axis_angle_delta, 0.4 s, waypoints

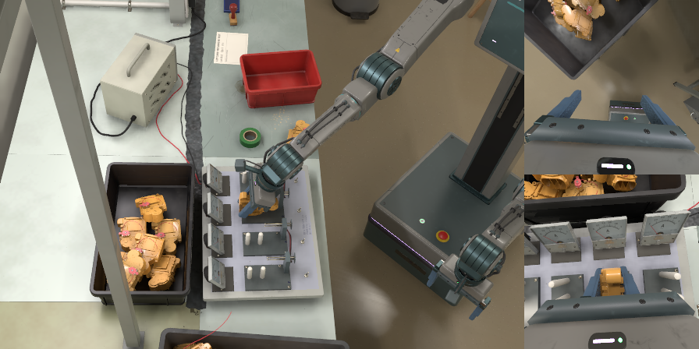R 882 -295 821, 34 -29 -89, -67 -74 -1, 32. L 724 241 847, 0 0 -100, 0 -100 0, 110. Camera 1577 324 2240, -46 -37 -81, -69 72 6

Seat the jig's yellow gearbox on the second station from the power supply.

right position: 0.1 -0.1 -0.1; rotation: -0.55 0.84 0.01 0.3; gripper: 6.1
left position: 0.1 -0.1 0.0
